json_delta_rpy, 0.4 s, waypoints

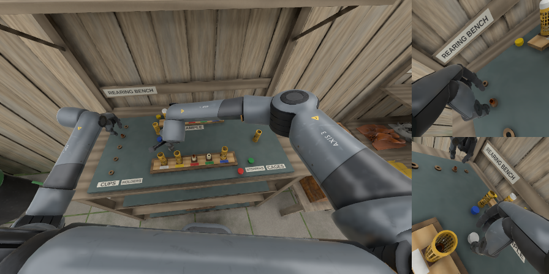R 488 201 63, 0 0 -100, 83 56 0, 33, tips 17 22 124, 26 72 125, 6 72 125, -13 40 66. L 554 488 78, 0 -1 -100, -99 -16 0, 18, tips 17 -23 124, 26 -70 125, 6 -44 75, -13 -40 67. Base. Head 3 53. Camera 124 4 620, 60 3 -80, 5 -100 0

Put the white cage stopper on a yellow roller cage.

{"right": {"position": {"x": 0.7, "y": 0.7, "z": -23.0}, "rotation": {"roll": 0.0, "pitch": -0.1, "yaw": 0.0}, "grip": 0.36, "thumb": {"thumb_x": -0.2, "thumb_y": -0.2, "thumb_z": 0.2}, "index": {"index_x": 0.1, "index_y": 0.3, "index_z": 0.2}, "middle": {"middle_x": 0.0, "middle_y": 0.4, "middle_z": 0.2}, "ring": {"ring_x": 0.0, "ring_y": 0.0, "ring_z": 1.4}}, "left": {"position": {"x": 0.1, "y": 0.1, "z": -0.2}, "thumb": {"thumb_x": 0.1, "thumb_y": -0.6, "thumb_z": 0.0}, "index": {"index_x": 0.0, "index_y": 0.4, "index_z": 0.0}, "middle": {"middle_x": 0.0, "middle_y": -0.3, "middle_z": -0.4}, "ring": {"ring_x": -0.1, "ring_y": 0.1, "ring_z": -0.5}}, "head": {"pan": 0.2, "tilt": 0.0}}
